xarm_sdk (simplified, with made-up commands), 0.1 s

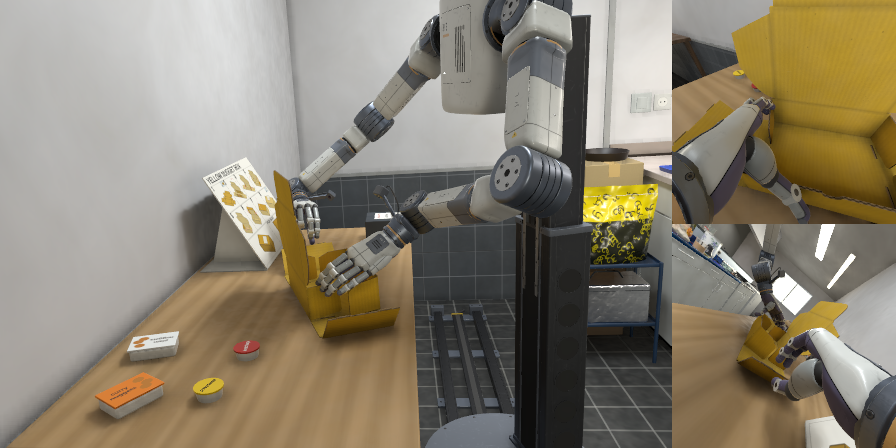R 444 -268 877, 4 61 -79, -5 79 61, 23, tips 15 27 125, 24 65 126, 7 65 126, -10 40 66, -22 39 60. L 422 68 863, 37 -46 -81, -83 -56 -6, 96, tips 15 36 106, 21 -130 107, 4 -130 108, -13 -131 105, -31 -125 83. Base. Camera 633 1199 1275, -17 -96 -24, -98 19 -7
right.set_servo_cartesian([444.4, -268.0, 876.9, 142.5, 3.3, -179.2])
right.set_gripper_position(204)
right.move_thumb(15.2, 27.2, 124.7)
right.move_index(23.8, 65.3, 125.6)
right.move_middle(6.5, 65.1, 125.7)
right.move_ring(-9.6, 40.5, 66.1)
right.move_little(-21.7, 38.6, 59.8)
left.set_servo_cartesian([422.0, 67.8, 862.8, -175.6, -36.1, -58.4])
left.set_gripper_position(850)
left.move_thumb(15.3, 36.4, 106.2)
left.move_index(20.9, -129.8, 106.8)
left.move_middle(4.0, -130.0, 108.1)
left.move_ring(-12.6, -130.9, 104.7)
left.move_little(-30.7, -125.0, 83.4)
base.move(0.0, 0.0, 0.0)

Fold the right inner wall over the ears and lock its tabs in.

right.set_servo_cartesian([453.2, -251.1, 861.1, 143.4, 3.0, -178.2])
right.set_gripper_position(114)
right.move_thumb(15.2, 32.7, 124.6)
right.move_index(23.8, 59.3, 125.6)
right.move_middle(6.5, 59.1, 125.7)
right.move_ring(-9.6, 40.6, 66.1)
right.move_little(-21.5, 38.6, 59.7)
left.set_servo_cartesian([420.7, 70.4, 855.7, -177.5, -35.9, -59.1])
left.move_thumb(14.8, 35.3, 106.5)
left.move_index(15.9, -120.8, 112.8)
left.move_middle(4.7, -129.8, 108.2)
left.move_ring(-12.6, -130.7, 104.8)
left.move_little(-30.4, -124.6, 84.0)
base.move(0.0, -0.1, 0.0)
